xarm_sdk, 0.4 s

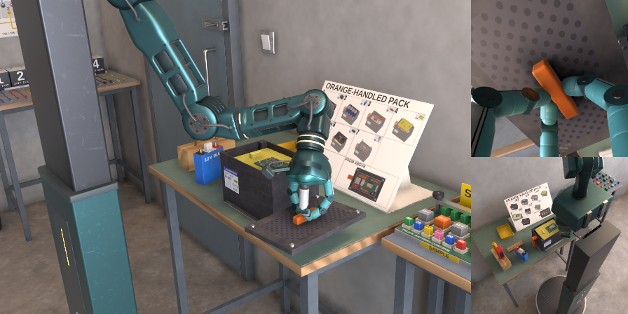R 273 -359 94, 2 3 -100, 85 53 4, 9, tips 0 -7 145, 20 11 151, -7 4 146. Base. Camera -435 -1115 630, 53 77 -35, 81 -58 -7
arm.set_servo_cartesian([273.1, -358.9, 94.2, 177.8, -0.9, 122.1])
arm.set_gripper_position(50)
arm.move_thumb(0.0, -7.0, 144.7)
arm.move_index(19.7, 11.4, 150.7)
arm.move_middle(-7.0, 4.0, 145.7)
base.move(0.0, 0.0, 0.0)

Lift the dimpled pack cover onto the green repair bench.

arm.set_servo_cartesian([293.1, -350.6, 36.0, 177.5, -1.0, 116.5])
arm.set_gripper_position(52)
arm.move_thumb(0.0, 4.3, 137.2)
arm.move_index(-15.6, -8.8, 124.5)
arm.move_middle(13.8, -7.3, 128.6)
base.move(-0.2, 0.0, 0.0)
